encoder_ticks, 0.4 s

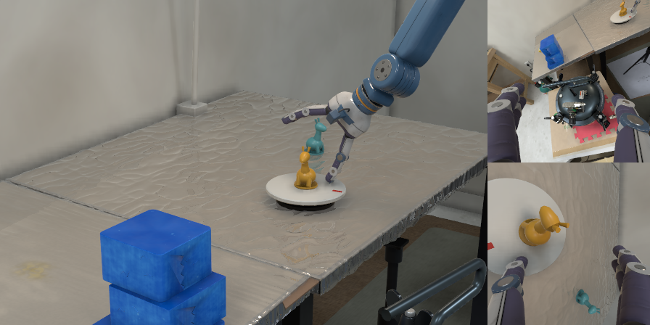R joints 112 24 82 47 25 -30, 677 -490 97, 54 -45 -71, 45 -56 70, 126, tips 0 -73 147, 12 74 147, -12 75 147. L joints 158 54 115 15 -11 -31, 591 281 300, 63 -50 -60, -78 -46 -43, 126, tips 0 75 145, 12 -74 147, -12 -74 147. Torso joints 707. Camera 1124 1018 621, -19 -92 -34, -98 20 0
3320,2318,2980,2588,2335,1709,126,0,-73,147,12,74,147,-12,75,147,3847,2661,3362,2216,1927,1691,126,0,75,145,12,-74,147,-12,-74,147,707

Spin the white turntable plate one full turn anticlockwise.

3299,2334,2938,2587,2316,1693,126,0,-79,144,12,73,147,-12,74,147,3843,2653,3360,2243,1926,1670,126,0,75,145,12,-74,147,-12,-74,147,706
